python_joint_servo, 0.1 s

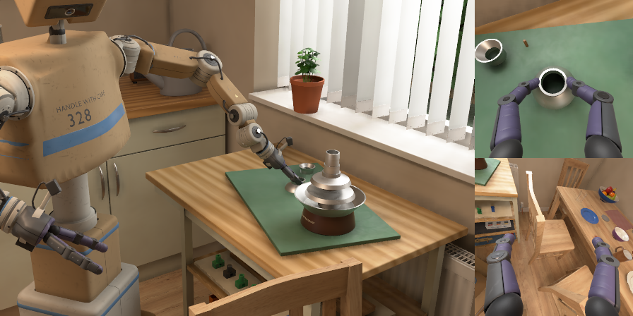R joints -30 45 57 134 -68 -6 146, 358 -423 261, 82 28 -50, 46 -84 28, 126, tips 0 -74 146, 0 74 147. L joints 70 56 -110 81 -19 -40 -138, 515 520 47, 61 36 -71, 51 -86 0, 39, tips 0 27 145, 0 -29 146. Torso joints 560. Base. Camera 857 -1149 776, -29 89 -36, 95 32 1
right.servo_j([-0.516, 0.792, 0.990, 2.338, -1.181, -0.106, 2.554])
right.gripper.move(0.126)
right.move_thumb(0.000, -0.074, 0.146)
right.move_index(0.000, 0.074, 0.147)
left.servo_j([1.225, 0.981, -1.928, 1.410, -0.337, -0.701, -2.410])
left.gripper.move(0.039)
left.move_thumb(0.000, 0.027, 0.145)
left.move_index(0.000, -0.029, 0.146)
torso.move(0.560)
base.move(0.000, 0.000, 0.000)

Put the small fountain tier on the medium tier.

left.servo_j([1.240, 0.985, -1.916, 1.427, -0.370, -0.708, -2.400])
left.gripper.move(0.024)
left.move_thumb(0.000, -0.004, 0.131)
left.move_index(0.000, 0.018, 0.123)
